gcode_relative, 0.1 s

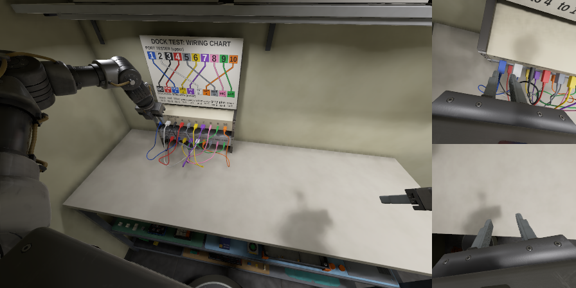R 473 -400 244, 41 14 -90, 34 -94 1, 50. L 654 475 213, 39 5 -92, 12 -99 -1, 24. Base. Camera 130 24 651, 70 21 -69, 29 -96 0

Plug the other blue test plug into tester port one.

T2 G91 G1 X-3.7 Y-15.4 Z3.5 A-0.1 B-1.4 C0.0 S23.9
